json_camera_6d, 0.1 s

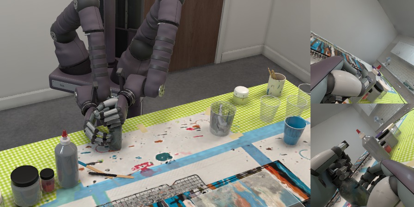R -145 102 1484, 83 44 -35, -53 42 -73, 39, tips 14 14 140, 21 68 141, 4 68 142, -12 67 136, -27 63 121. L -215 50 1404, -88 38 -30, -45 -42 79, 0, tips 38 -73 115, 19 -35 67, 5 -31 68, -9 -30 60, -21 -30 59. Camera 977, 5 -83 -55
{"right": {"position": [-0.145, 0.102, 1.484], "rotation": [0.181, -0.792, -0.583, -0.534, 0.419, -0.734], "gripper": 0.039, "thumb": [0.014, 0.014, 0.140], "index": [0.021, 0.068, 0.141], "middle": [0.004, 0.068, 0.142], "ring": [-0.012, 0.067, 0.136], "little": [-0.027, 0.063, 0.121]}, "left": {"position": [-0.215, 0.050, 1.404], "rotation": [-0.170, -0.827, -0.536, -0.449, -0.419, 0.789], "gripper": 0.000, "thumb": [0.038, -0.073, 0.115], "index": [0.019, -0.035, 0.067], "middle": [0.005, -0.031, 0.068], "ring": [-0.009, -0.030, 0.060], "little": [-0.021, -0.030, 0.059]}}

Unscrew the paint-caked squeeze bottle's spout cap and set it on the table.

{"right": {"position": [-0.148, 0.106, 1.487], "rotation": [0.184, -0.786, -0.590, -0.547, 0.418, -0.726], "gripper": 0.024, "thumb": [0.015, 0.057, 0.126], "index": [0.020, 0.040, 0.130], "middle": [0.005, 0.052, 0.135], "ring": [-0.012, 0.060, 0.134], "little": [-0.027, 0.063, 0.121]}, "left": {"position": [-0.209, 0.055, 1.397], "rotation": [-0.182, -0.808, -0.560, -0.557, -0.385, 0.736], "gripper": 0.000, "thumb": [0.037, -0.074, 0.114], "index": [0.020, -0.034, 0.067], "middle": [0.005, -0.030, 0.068], "ring": [-0.009, -0.030, 0.060], "little": [-0.022, -0.036, 0.054]}}
